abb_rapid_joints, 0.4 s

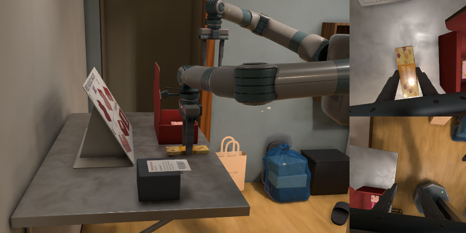R joints 118 57 -98 103 -72 101 -55, 554 -363 259, 0 0 -100, -98 -21 0, 62. L joints 89 27 -95 92 88 -85 79, 643 116 21, 0 1 -100, 24 -97 -1, 48. Torso joints 633. Base. Camera 610 1288 468, 7 -96 -27, -100 -7 2
T_ROB_R: MoveAbsJ [117.6,57.0,-98.1,103.5,-71.9,101.2,-54.9], vmax, fine, tool0;
T_ROB_R: g_MoveTo 62.4;
T_ROB_L: MoveAbsJ [88.5,27.0,-94.8,91.8,88.1,-84.9,79.0], vmax, fine, tool0;
T_ROB_L: g_MoveTo 48.4;
Set_torso [633.2];
Set_base [0.0,0.0,0.0];

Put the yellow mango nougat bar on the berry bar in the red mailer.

T_ROB_R: MoveAbsJ [117.9,56.9,-98.0,103.2,-71.7,101.5,-55.0], vmax, fine, tool0;
T_ROB_L: MoveAbsJ [95.7,24.1,-91.6,90.7,94.9,-90.7,56.9], vmax, fine, tool0;
T_ROB_L: g_MoveTo 47.0;
Set_torso [629.6];
Set_base [0.2,0.0,0.0];
